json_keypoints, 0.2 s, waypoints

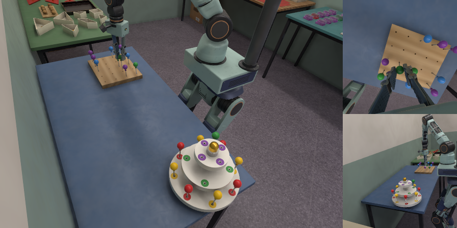R 334 -353 123, 0 0 -100, 57 -82 0, 24. Base. Camera 648 637 701, -40 -59 -70, -86 51 7
{"arm": {"points": [334.3, -352.4, 243.1, 321.8, -334.5, 123.0, 346.9, -371.1, 123.2]}, "base": [0.0, 0.0, 0.000]}

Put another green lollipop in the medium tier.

{"arm": {"points": [337.8, -341.7, 291.1, 326.2, -325.3, 171.0, 349.4, -359.1, 171.1]}, "base": [-0.1, 0.0, 0.000]}
